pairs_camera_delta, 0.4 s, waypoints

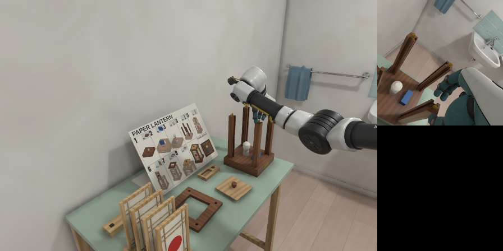R 294 -30 1060, 4 91 42, 65 -34 68, 31, tips 15 23 124, 23 69 126, 6 69 126, -10 40 66, -21 39 60. Base. Camera 714, -4 -90 -43

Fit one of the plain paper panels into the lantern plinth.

position x=-59 y=+0 z=-57 rotation rx=-0.4 ry=-9.9 rz=-4.6 grip=-14 thumb thumb_x=+1 thumb_y=+6 thumb_z=-1 index index_x=+0 index_y=-6 index_z=-1 middle middle_x=+0 middle_y=-6 middle_z=-1 ring ring_x=+0 ring_y=+0 ring_z=+0 little little_x=+0 little_y=+0 little_z=+0 | base forward=+0 left=+0 turn_left=-0.1
